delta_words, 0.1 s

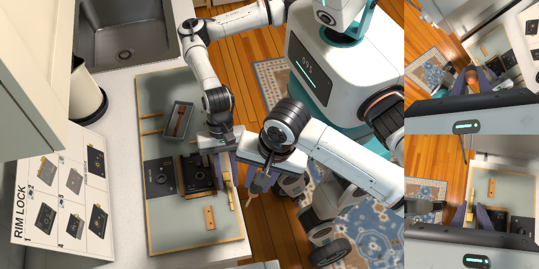R -17 959 499, 5 91 -40, -99 0 -13, 30. L 51 767 392, -16 98 7, -95 -17 27, 28. Base. Camera 1932, -8 82 57, 100 9 0

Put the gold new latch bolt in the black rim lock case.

R down 1 near 1 close 18 L right 0 close 28 B500500500
